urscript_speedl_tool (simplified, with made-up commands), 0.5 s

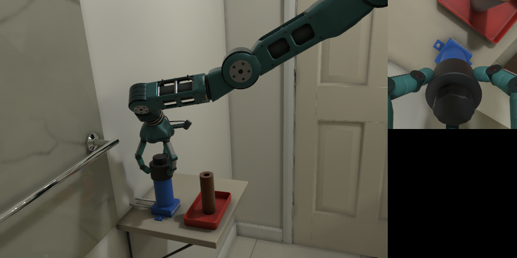R -135 466 977, -1 100 0, -28 0 -96, 60, tips 0 -36 151, 34 20 152, -34 19 152. Base. Camera 618, -3 34 94, 100 8 0

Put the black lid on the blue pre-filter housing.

speedl(in_tool([0.001, 0.000, 0.000, 0.00, 0.01, 0.02]), a=5)
rq_move(179)
set_thumb([0.000, -0.018, 0.007])
set_index([0.027, 0.010, 0.014])
set_middle([-0.027, 0.012, 0.014])
set_base([0.000, 0.000, 0.000])
